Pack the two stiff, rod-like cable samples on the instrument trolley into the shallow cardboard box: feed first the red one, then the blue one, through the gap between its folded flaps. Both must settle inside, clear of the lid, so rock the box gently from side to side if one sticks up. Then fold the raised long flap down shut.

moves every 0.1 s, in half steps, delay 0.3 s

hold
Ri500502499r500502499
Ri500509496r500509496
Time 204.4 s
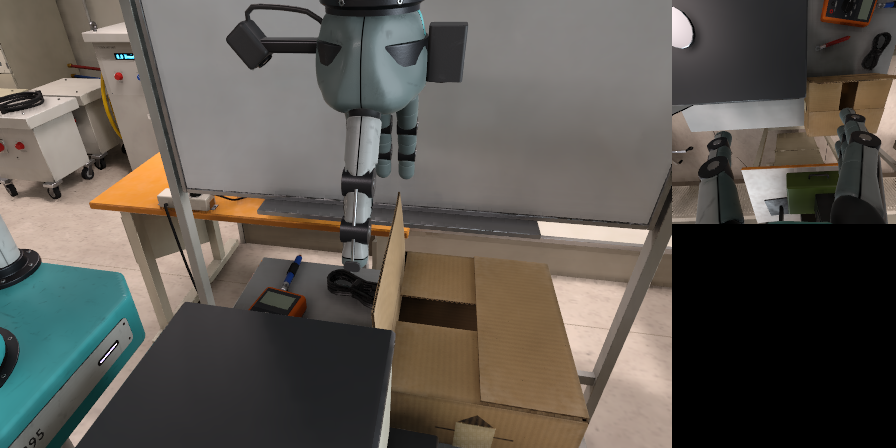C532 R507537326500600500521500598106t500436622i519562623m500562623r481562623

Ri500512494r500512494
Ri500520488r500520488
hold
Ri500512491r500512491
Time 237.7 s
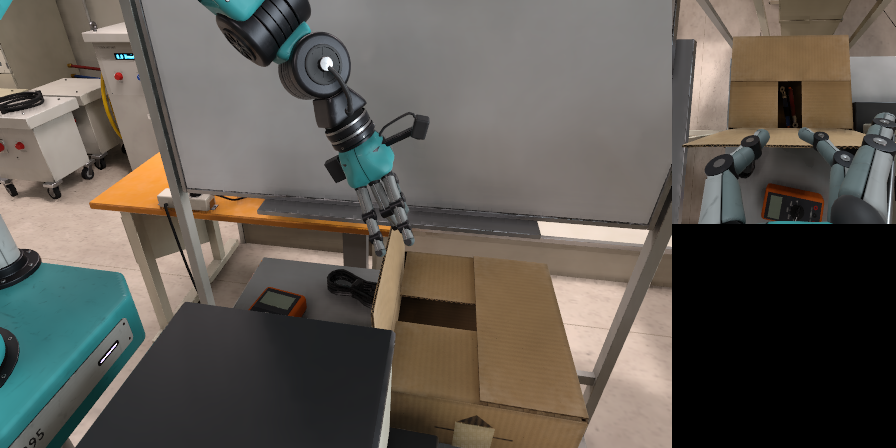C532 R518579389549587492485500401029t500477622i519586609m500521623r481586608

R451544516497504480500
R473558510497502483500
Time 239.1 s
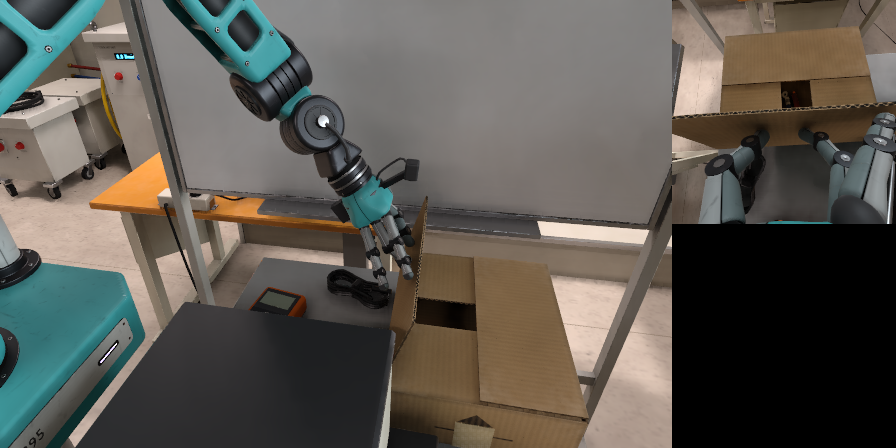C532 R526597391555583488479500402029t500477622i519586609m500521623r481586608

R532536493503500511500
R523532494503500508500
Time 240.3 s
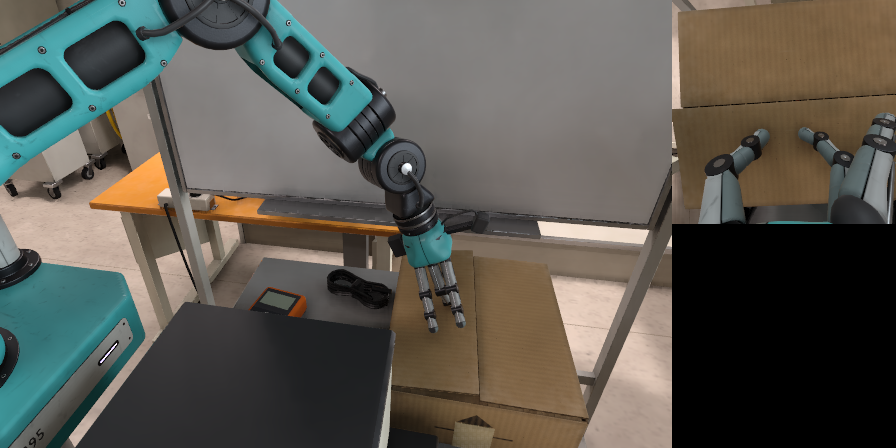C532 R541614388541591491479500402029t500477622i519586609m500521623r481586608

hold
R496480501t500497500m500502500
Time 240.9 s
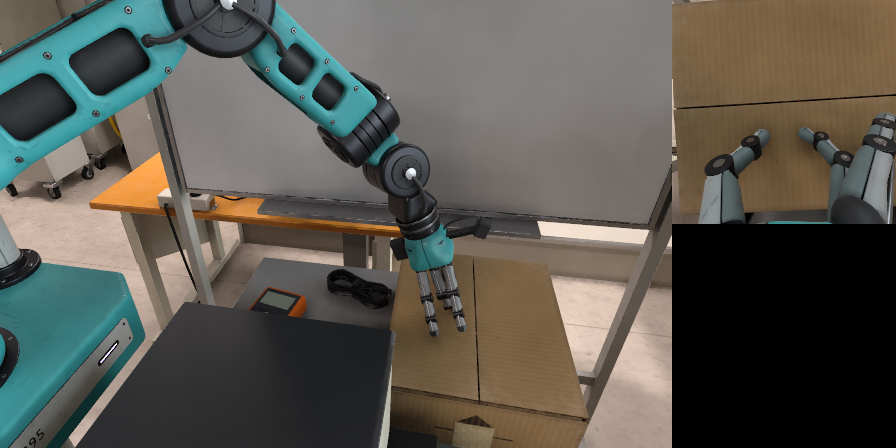C532 R540612388540591491479500402031t500477621i519586609m500522623r481586608

R446420512500500506500
R442422513501500507500
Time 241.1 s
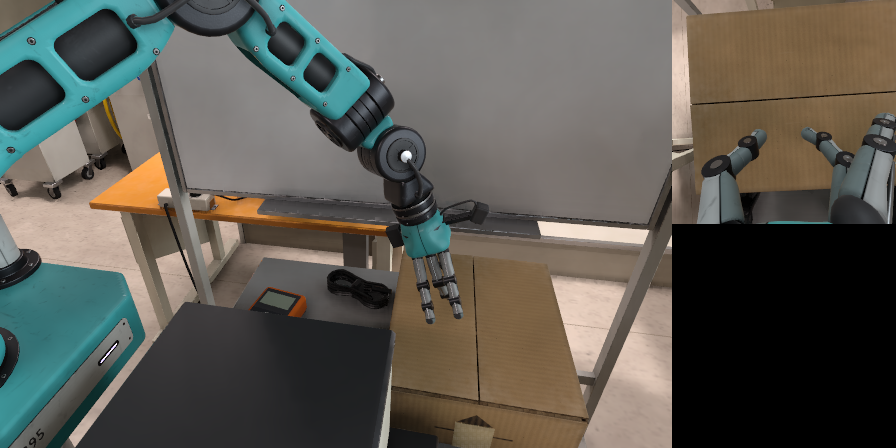C532 R537605388539592492479500402041t500471622i519586609m500527623r481586608

R439426513501500507500
R437428513501500507500
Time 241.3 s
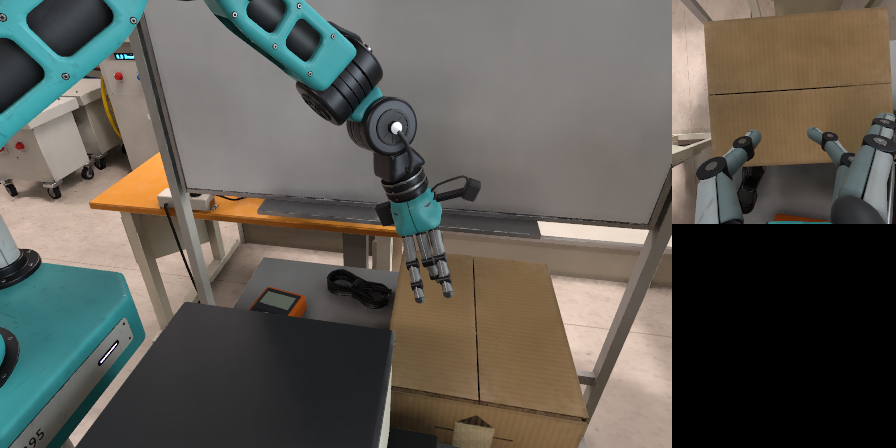C532 R532596389537592492479500402053t500466622i519586609m500534623r481586608

R438434512501500507500
R446444512501500507500
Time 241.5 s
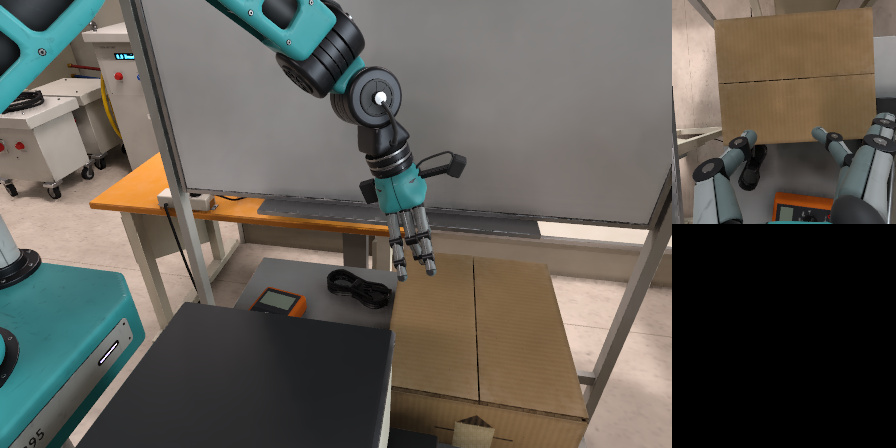C532 R526588391535593493479500402058t500463622i519586609m500536623r481586608

R459456508500500506500
R476476505
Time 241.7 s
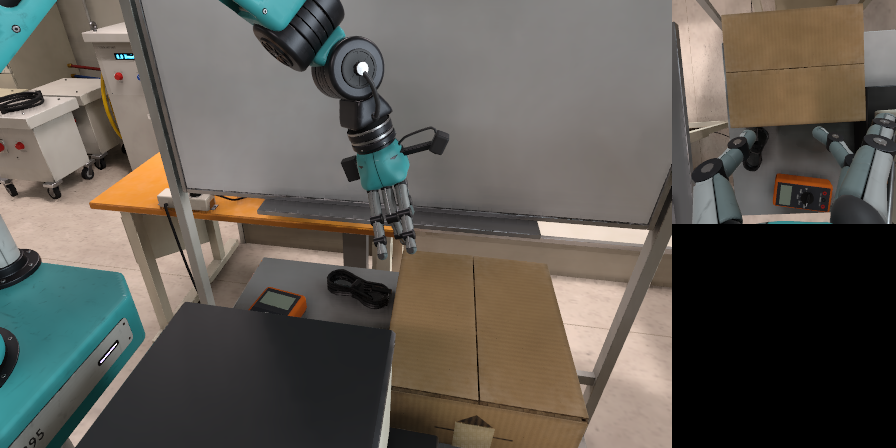C532 R519580392533594493479500402059t500462621i519586609m500536623r481586608

hold
R500500500
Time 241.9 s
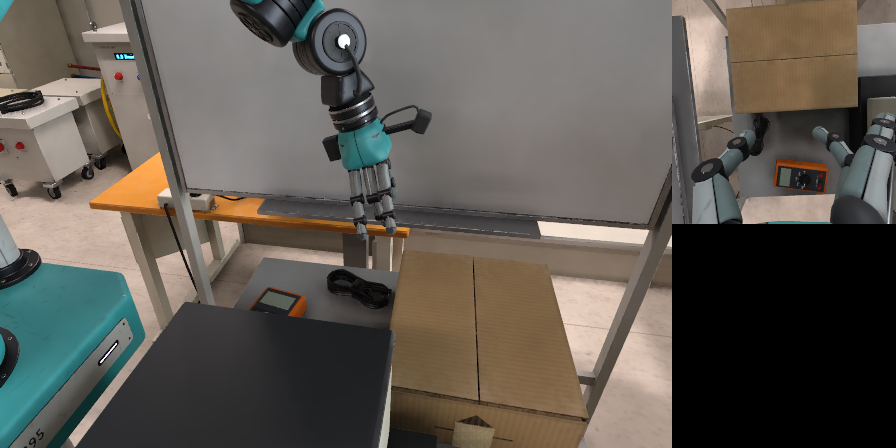C532 R514575393531595494479500402059t500462621i519586609m500536623r481586608

hold
hold
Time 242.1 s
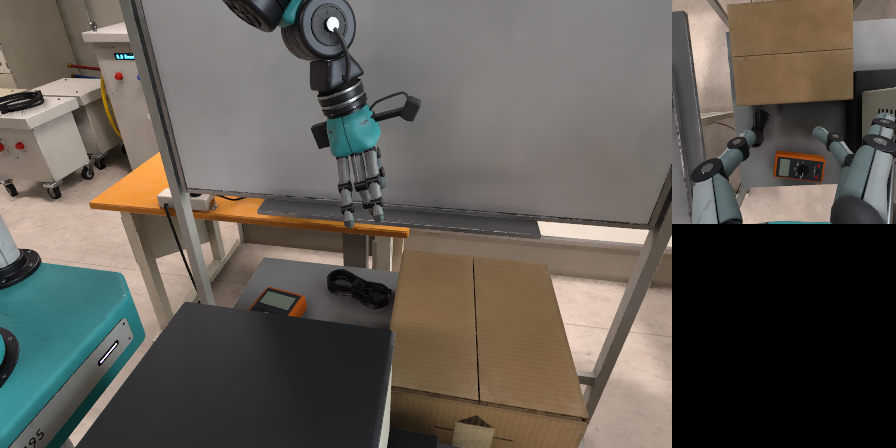C532 R512573394530595493479500402059t500462621i519586609m500536623r481586608

hold
hold
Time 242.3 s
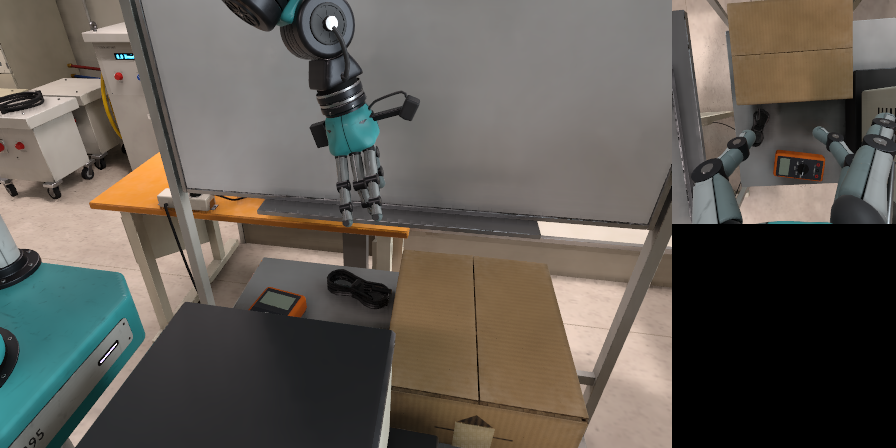C532 R512573394530595493479500402059t500462621i519586609m500536623r481586608

hold
hold
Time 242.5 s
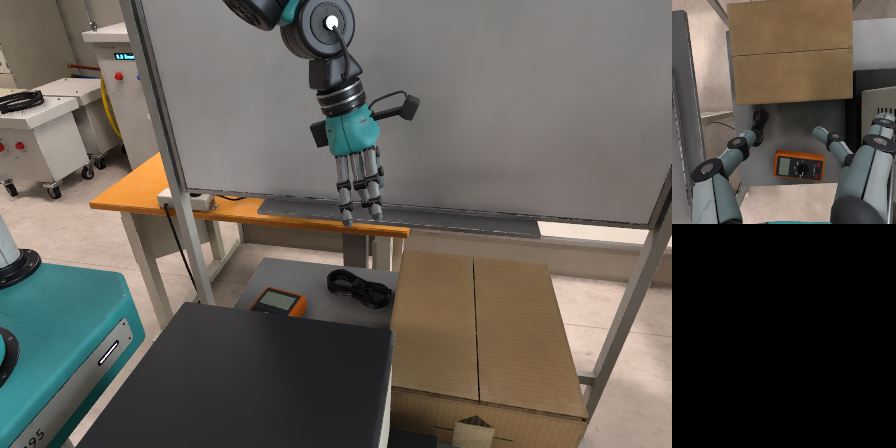C532 R512573394530595493479500402059t500462621i519586609m500536623r481586608

hold
hold
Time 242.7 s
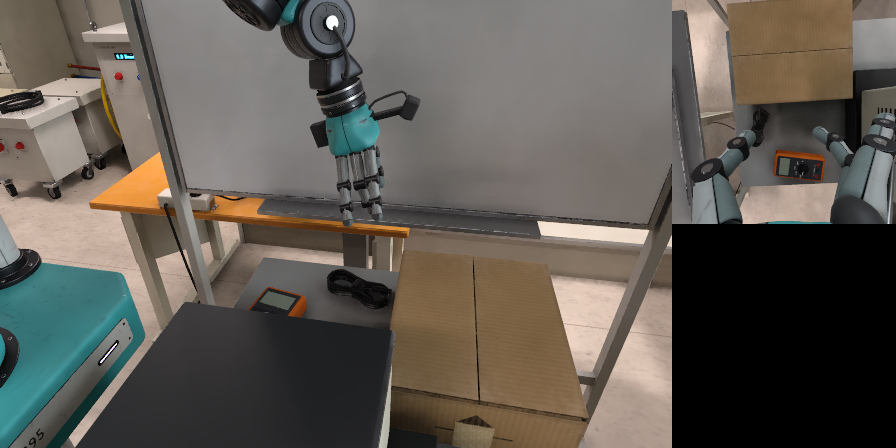C532 R512573394530595493479500402059t500462621i519586609m500536623r481586608

hold
hold
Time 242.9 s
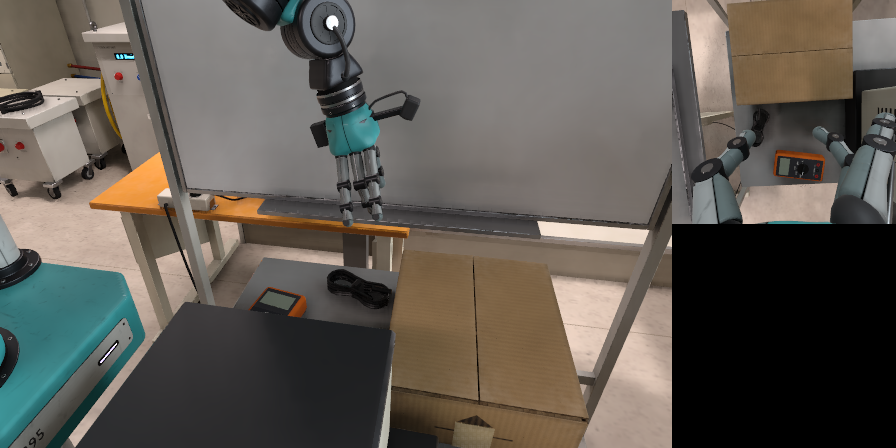C532 R512573394530595493479500402059t500462621i519586609m500536623r481586608

done
